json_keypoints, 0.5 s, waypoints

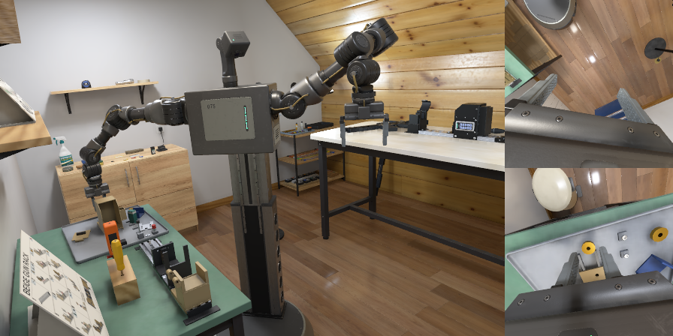R 47 -775 916, 0 1 -100, -73 69 1, 39. L 353 513 1282, 0 0 -100, 0 100 0, 110. Base. Camera 1465 471 1527, -92 -27 -27, -25 96 -9
{"right": {"points": [47.3, -775.8, 1035.9, 68.6, -794.9, 915.7, 25.8, -754.6, 916.1]}, "left": {"points": [353.3, 512.6, 1402.1, 353.3, 577.5, 1282.1, 353.3, 447.5, 1282.2]}, "base": [0.0, 0.0, 0.000]}

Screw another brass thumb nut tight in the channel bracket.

{"right": {"points": [47.6, -775.0, 1036.9, 56.5, -802.5, 916.8, 38.8, -746.4, 917.1]}, "left": {"points": [353.4, 513.0, 1401.7, 353.4, 578.0, 1281.7, 353.3, 448.0, 1281.8]}, "base": [0.3, 0.0, 0.000]}
